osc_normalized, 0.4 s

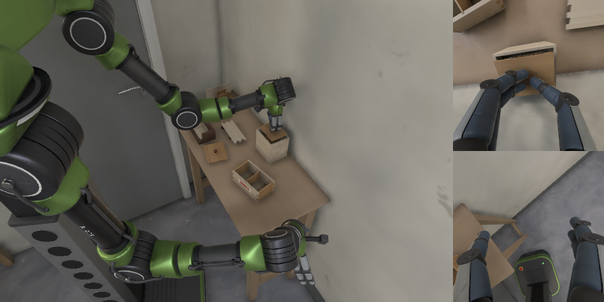R 590 -216 174, 42 0 -91, -23 -97 -11, 126, tips 0 -75 146, 12 74 147, -12 74 147. L 614 345 148, 1 -2 -100, -13 99 -2, 3, tips 0 10 145, 12 -9 147, -12 -11 147. Base. Camera 360 -572 1005, 4 68 -73, 99 -10 -4

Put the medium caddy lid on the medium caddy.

[0.000, 0.000, 0.000, 0.000, 0.000, 0.000, -1.00, 0.000, 0.000, 0.000, 0.000, 0.000, 0.000, 0.000, 0.000, 0.000, 0.009, -0.004, -0.156, -0.003, 0.004, 0.017, 1.00, 0.000, 0.000, 0.000, 0.000, 0.000, 0.000, 0.000, 0.000, 0.000, 0.000, 0.000, 0.000]
